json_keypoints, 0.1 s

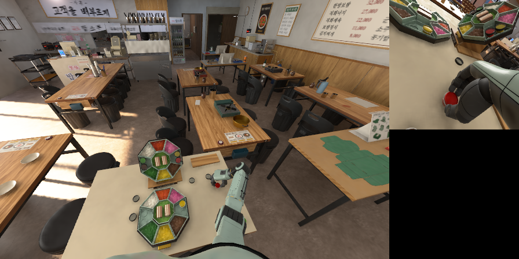R 575 206 838, 0 0 -100, -31 95 0, 31, tips 20 32 148, 31 81 150, 8 82 150, -14 49 71. Base. Head 38 40. Camera 97 52 1764, 60 47 -64, 61 -79 0
{"arm": {"points": [575.6, 206.5, 958.1, 583.0, 181.8, 838.2, 567.2, 230.2, 838.1], "thumb": [19.5, 31.6, 148.3], "index": [30.6, 81.4, 149.6], "middle": [8.4, 81.9, 149.7], "ring": [-13.5, 49.4, 71.3]}, "base": [0.0, 0.0, 0.000], "head": [0.662, 0.698]}

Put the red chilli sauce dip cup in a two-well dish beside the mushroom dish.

{"arm": {"points": [575.6, 206.4, 967.7, 580.7, 188.7, 847.7, 569.4, 223.2, 847.7], "thumb": [19.6, 38.6, 147.3], "index": [30.3, 79.1, 148.9], "middle": [8.3, 78.9, 148.7], "ring": [-13.5, 50.0, 69.3]}, "base": [0.3, 0.0, 0.000]}
